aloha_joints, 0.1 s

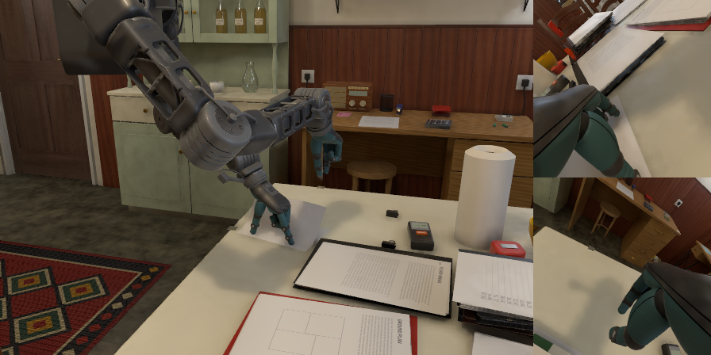R joints 38 22 -63 95 41 -59 3, 486 41 158, 0 -1 -100, 55 83 -1, 11, tips 15 28 124, 15 65 125, 6 44 74, -10 40 66. L joints -2 12 -51 96 -8 -52 23, 348 -50 13, 0 1 -100, -83 55 1, 71, tips 16 11 123, 16 -105 124, 6 -44 74, -10 -40 66. Torso joints 472. Base. Camera 323 -1153 539, 1 95 -32, 100 -1 -1
[-0.028, 0.202, -0.896, 1.682, -0.139, -0.910, 0.405, 0.74, 0.016, 0.011, 0.123, 0.016, -0.105, 0.124, 0.006, -0.044, 0.074, -0.010, -0.040, 0.066, 0.656, 0.378, -1.091, 1.658, 0.711, -1.023, 0.047, 0.12, 0.015, 0.028, 0.124, 0.015, 0.065, 0.125, 0.006, 0.044, 0.074, -0.010, 0.040, 0.066, 0.472, 0.000, 0.000, 0.000]

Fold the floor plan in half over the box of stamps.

[-0.027, 0.202, -0.897, 1.688, -0.131, -0.927, 0.399, 0.73, 0.016, 0.012, 0.123, 0.017, -0.102, 0.125, 0.006, -0.044, 0.075, -0.010, -0.040, 0.066, 0.655, 0.378, -1.091, 1.658, 0.711, -1.023, 0.047, 0.12, 0.015, 0.029, 0.124, 0.015, 0.065, 0.125, 0.006, 0.043, 0.074, -0.010, 0.040, 0.066, 0.472, 0.000, 0.000, 0.000]
